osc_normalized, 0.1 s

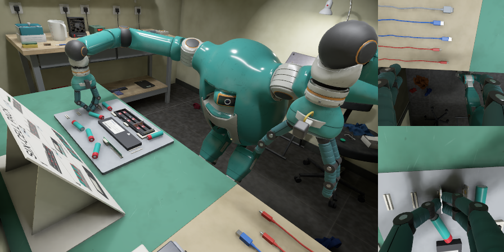R 536 -361 853, -8 -1 -100, -100 0 8, 0, tips 0 -7 145, 12 8 146, -12 7 146. L 442 419 1037, 0 0 -100, 0 -100 0, 126, tips 0 75 145, 12 -74 147, -12 -74 147. Base. Camera 855 503 1324, -63 -58 -52, -72 69 10

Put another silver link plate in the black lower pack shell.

[-0.011, 0.017, 0.045, 0.000, 0.000, -0.041, 1.00, 0.000, 0.000, 0.000, 0.000, 0.000, 0.000, 0.000, 0.000, 0.000, 0.000, 0.000, 0.000, 0.000, 0.000, 0.000, -1.00, 0.000, 0.000, 0.000, 0.000, 0.000, 0.000, 0.000, 0.000, 0.000, 0.000, 0.000, 0.000]
